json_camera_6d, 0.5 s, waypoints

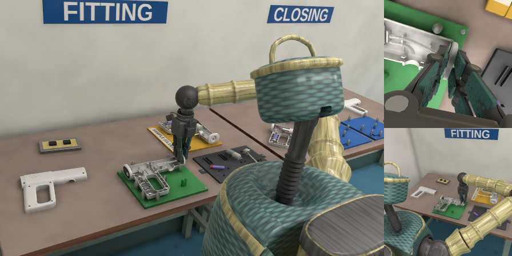R -44 97 1457, -12 89 44, 83 -16 54, 12. Camera 791, 12 -89 -44
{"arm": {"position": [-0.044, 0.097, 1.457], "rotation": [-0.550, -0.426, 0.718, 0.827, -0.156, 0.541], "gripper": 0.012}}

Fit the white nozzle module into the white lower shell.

{"arm": {"position": [-0.045, 0.103, 1.460], "rotation": [-0.550, -0.427, 0.718, 0.827, -0.156, 0.541], "gripper": 0.009}}
